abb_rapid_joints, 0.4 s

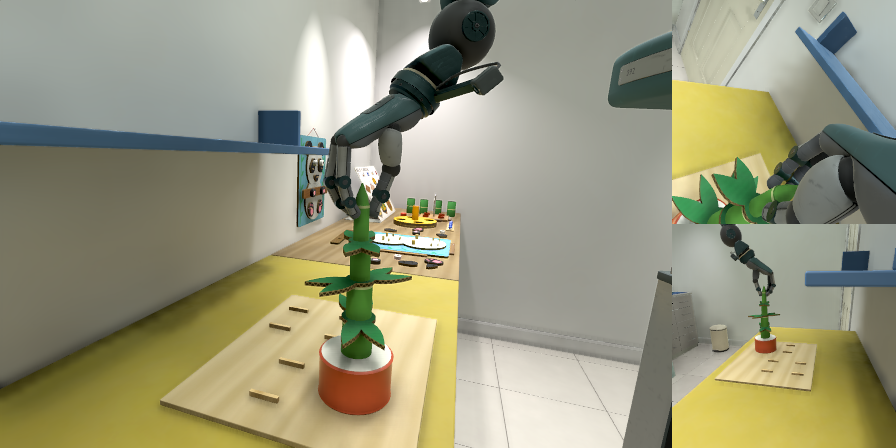R joints -8 45 125 -27 -3, 532 77 263, 1 -4 -100, 98 18 0, 11, tips 14 33 124, 24 58 125, 5 58 126. Torso joints 898. Camera 563 521 324, 0 -98 -19, -100 -1 4
MoveAbsJ [-7.8,45.2,124.9,-27.2,-3.5], vmax, fine, tool0;
g_MoveTo 10.7;
Set_thumb [13.7,32.5,124.5];
Set_index [23.7,57.9,125.3];
Set_middle [5.4,58.5,126.0];
Set_torso [898.2];

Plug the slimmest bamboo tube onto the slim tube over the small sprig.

MoveAbsJ [-7.7,45.6,125.7,-29.4,-3.7], vmax, fine, tool0;
g_MoveTo 0.0;
Set_thumb [14.7,51.3,118.5];
Set_index [22.0,49.4,122.4];
Set_middle [5.3,47.7,121.2];
